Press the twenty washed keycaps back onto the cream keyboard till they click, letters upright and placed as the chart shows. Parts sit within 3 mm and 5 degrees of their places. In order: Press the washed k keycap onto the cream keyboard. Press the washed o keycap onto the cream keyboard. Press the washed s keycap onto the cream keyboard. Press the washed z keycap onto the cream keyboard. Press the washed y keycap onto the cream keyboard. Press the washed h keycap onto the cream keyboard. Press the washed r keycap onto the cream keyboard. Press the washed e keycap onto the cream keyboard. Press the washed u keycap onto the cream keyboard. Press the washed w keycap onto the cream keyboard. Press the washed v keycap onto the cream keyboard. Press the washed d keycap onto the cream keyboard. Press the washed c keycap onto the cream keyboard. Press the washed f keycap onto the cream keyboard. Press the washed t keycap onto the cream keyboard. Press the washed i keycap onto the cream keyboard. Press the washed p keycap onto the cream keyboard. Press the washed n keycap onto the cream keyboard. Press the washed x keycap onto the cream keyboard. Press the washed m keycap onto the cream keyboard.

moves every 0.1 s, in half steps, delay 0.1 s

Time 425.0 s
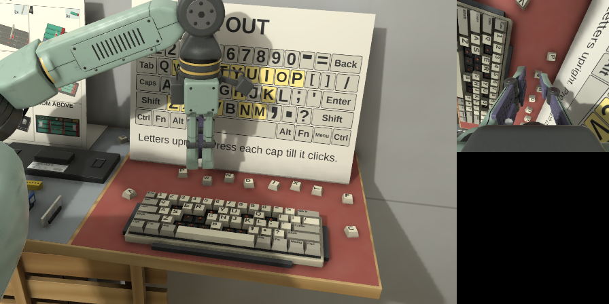C530 R489600424500600499497501600024e407574409

R492508513502520499500e487492495
hold
hold
hold
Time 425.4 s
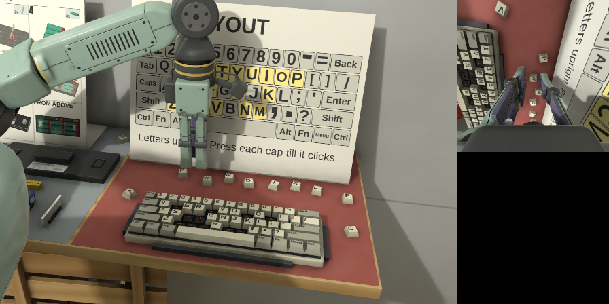C530 R488601426500600500506500600024e405573408

R512508499
R524516500
R529524499
R523528498
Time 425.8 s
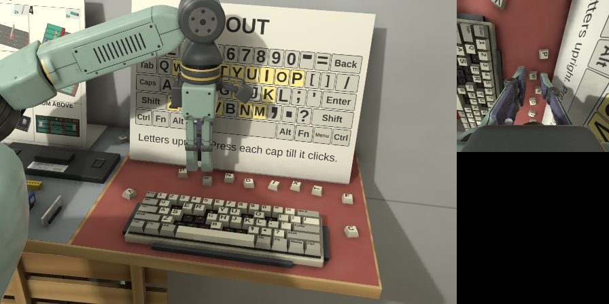C530 R492604426500600500506500600024e408574409

R512530499
R503528500
R500520500
R500514500
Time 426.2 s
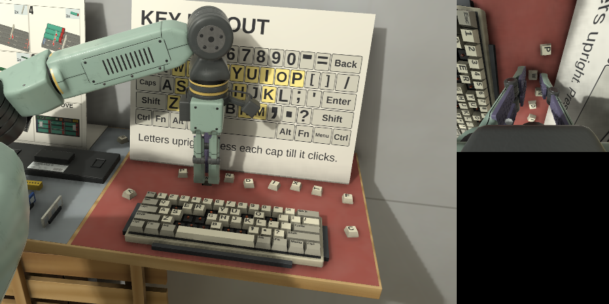C530 R493609426500600500506500600024e409576410

hold
hold
R500500500500500500476
hold
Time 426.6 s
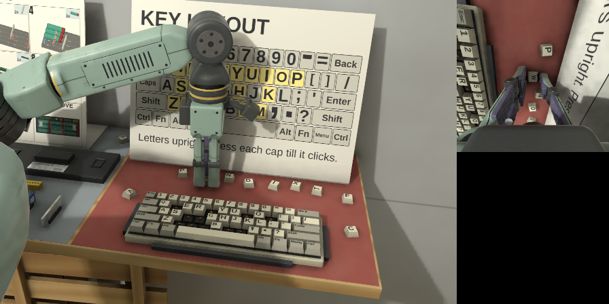C530 R493610426500600500506500600023e408577411

hold
hold
hold
hold
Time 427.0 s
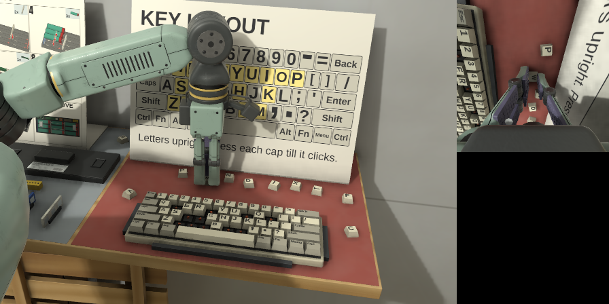C530 R493610426500600500506500600014e408577411

hold
hold
R500474500
R498448497
R492444481501502502500
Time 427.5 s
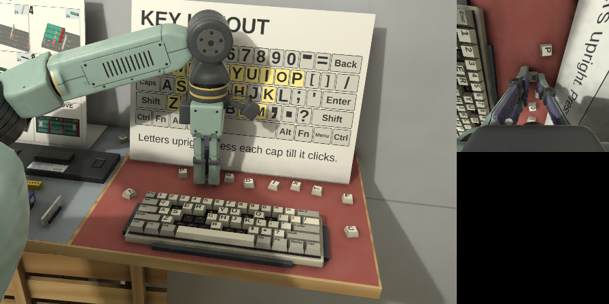C530 R493607426500600500506500600014e409574410

R483456463501504502500
R472476439500508500500
R464492425498510501500
R462500419498510501500
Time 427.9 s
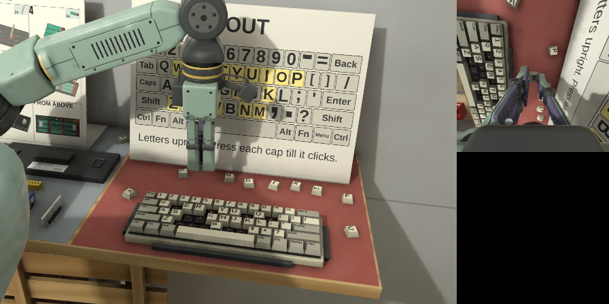C530 R489599415500600501510499599014e404570407

R467502425498508501500
R473508441497506500500
R481516459497504500500
R489520478
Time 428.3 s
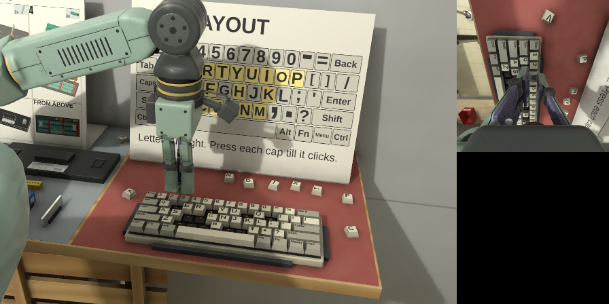C530 R482600401500600501516499599014e397571406

R495518493
R500512500
hold
hold
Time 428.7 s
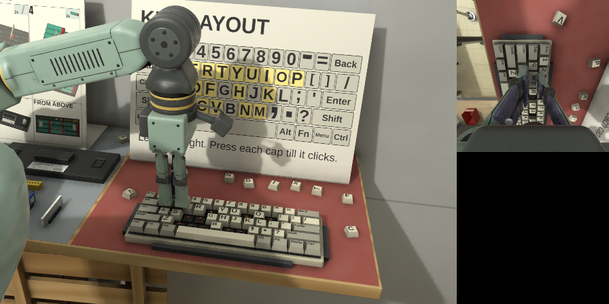C530 R481603400500600500516500599014e396572407

hold
R500502500500502500500
R500506500
R500508500
R500508500
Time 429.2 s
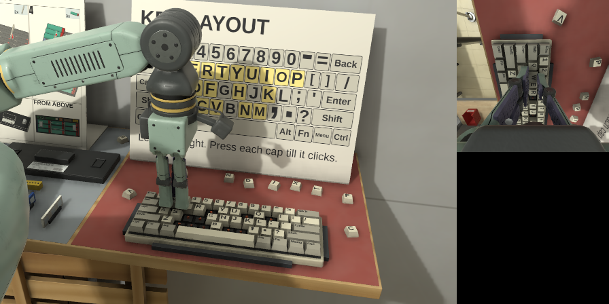C530 R482604400500600500517500599014e396572407

hold
R500502500500500500510
R500502500500500500506
hold
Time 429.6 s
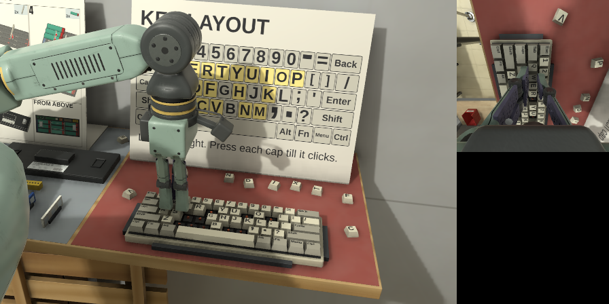C530 R482605400500600500517500599017e396573407

hold
R499500498
R499496498
R500494500
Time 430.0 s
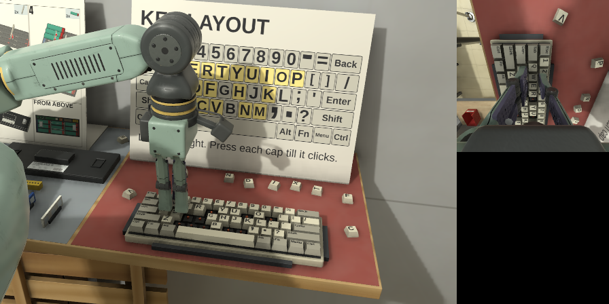C530 R481605399500600500517500599020e396573407

hold
R500498500
R500498500
hold
R500500500500500500480
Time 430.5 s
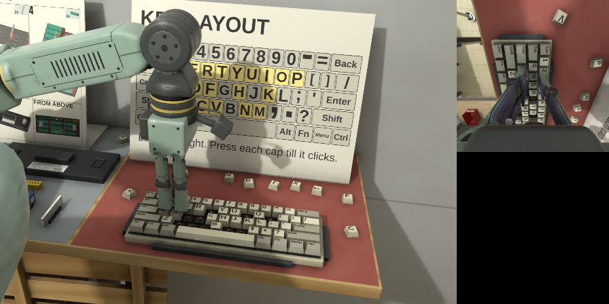C530 R481604399500600500517500599020e396572407

hold
hold
hold
hold
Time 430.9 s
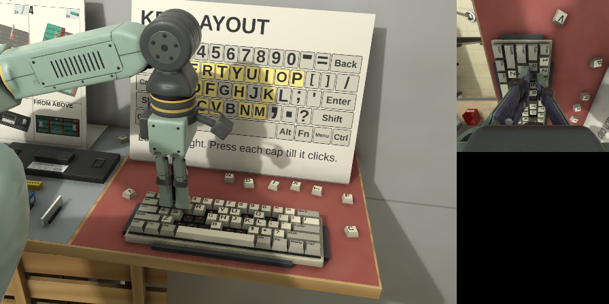C530 R481604399500600500517500599002e396572407

hold
hold
R500506500
R500514500
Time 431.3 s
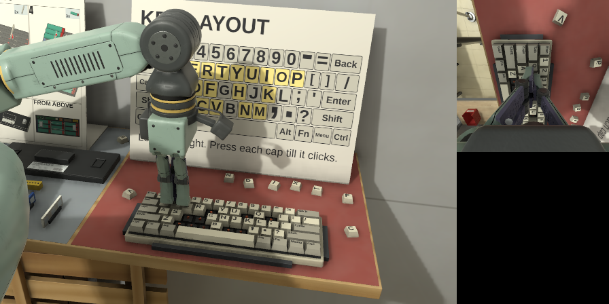C530 R481604399500600500517500599000e396572407

R500516500
R500514500
hold
hold
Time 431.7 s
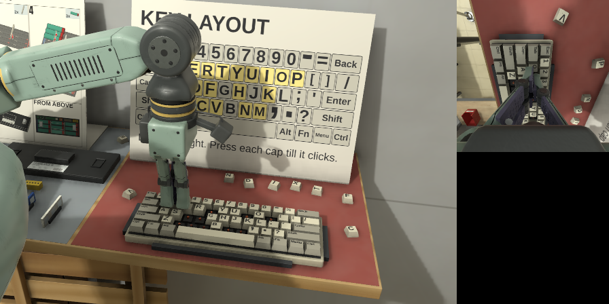C530 R481605399500600500517500599000e396573407

R500494500500500500518
R497476502500502500500
R482464513500508500500e492500499
R462466527500516500500e476506497
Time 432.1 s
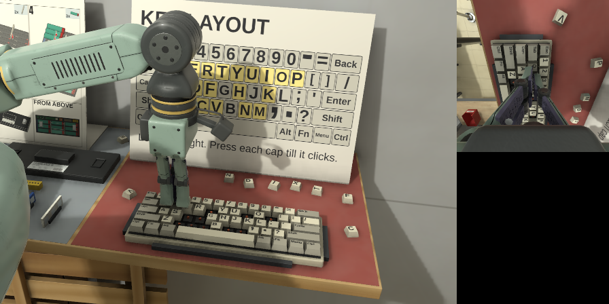C530 R481602400500600500518500598007e396572407

R440482543500526500500e445500485
R422494553500534500500e423494471
R419500555500536500500e425500470
R422502553500534500500e433502471
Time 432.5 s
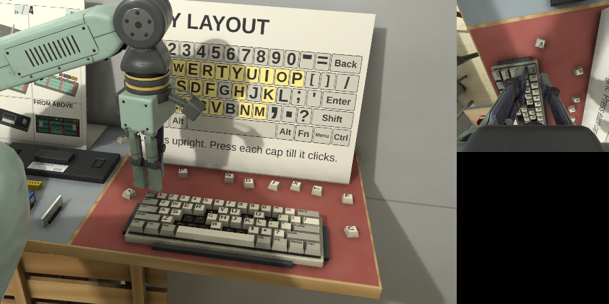C530 R467599409500600500538500592024e382573402

R440508543501528502500e447498474
R458512527501518502500e467504484
R480508514501510502500e487506495
Re496502498
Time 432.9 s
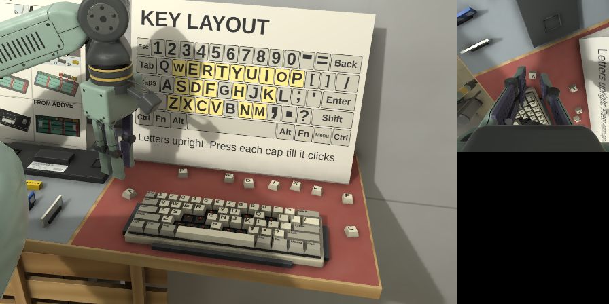C530 R455601417500600500554500584024e374574398

R500500500
hold
R502502499
R511508492
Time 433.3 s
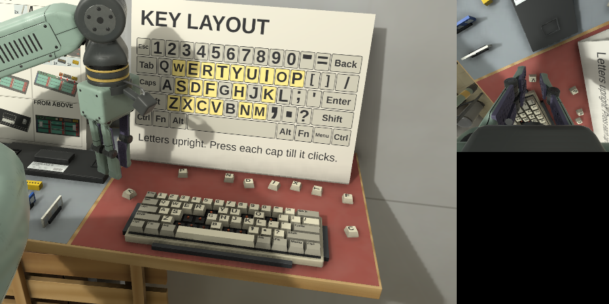C530 R455601417500600501555500584024e374574398

R522516487
R524522486
R516528488
R508530494
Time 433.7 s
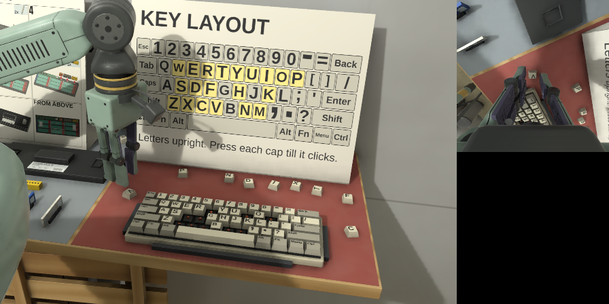C530 R459604415500600501555500584024e376574399

R503530498
R502522499
R500512500
R500506500
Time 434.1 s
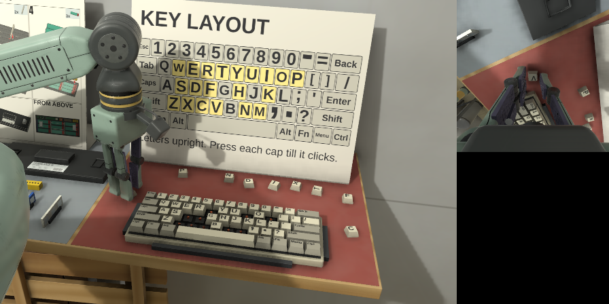C530 R460610414500600501555500584024e375576400

hold
hold
R500500500500500500476
hold
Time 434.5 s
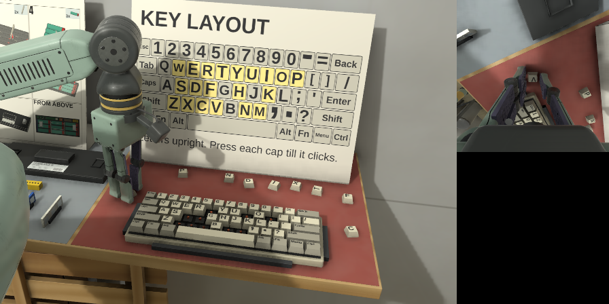C530 R460610414500600501555500584024e375577400

hold
hold
hold
hold
